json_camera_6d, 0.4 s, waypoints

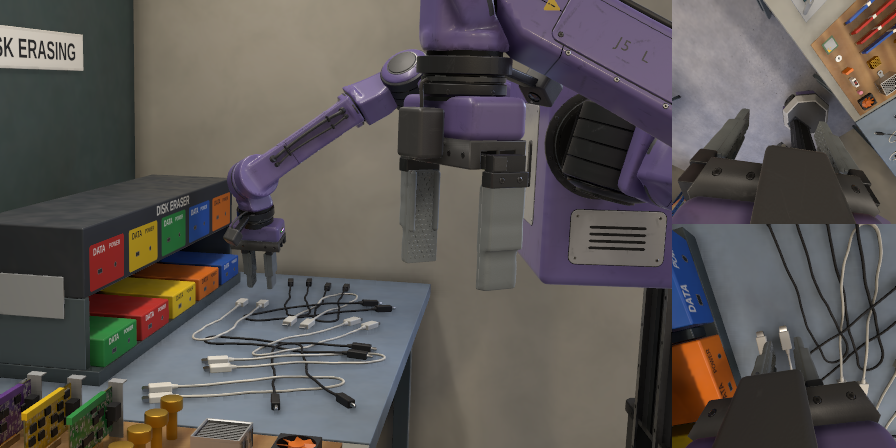R -142 107 1717, 4 91 42, 97 6 -22, 28. L 91 26 683, -2 99 16, -44 -15 89, 94. Base. Camera 1292, 2 -99 -16
{"right": {"position": [-0.142, 0.107, 1.717], "rotation": [0.228, -0.418, 0.879, 0.973, 0.060, -0.223], "gripper": 0.028}, "left": {"position": [0.091, 0.026, 0.683], "rotation": [-0.898, 0.048, -0.438, -0.440, -0.152, 0.885], "gripper": 0.094}, "base": [0.000, 0.000, 0.000]}

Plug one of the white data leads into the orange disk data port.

{"right": {"position": [-0.144, 0.143, 1.723], "rotation": [0.219, -0.419, 0.881, 0.975, 0.059, -0.215], "gripper": 0.028}, "left": {"position": [0.090, 0.027, 0.683], "rotation": [-0.898, 0.048, -0.438, -0.440, -0.152, 0.885], "gripper": 0.094}, "base": [0.000, 0.000, 0.000]}
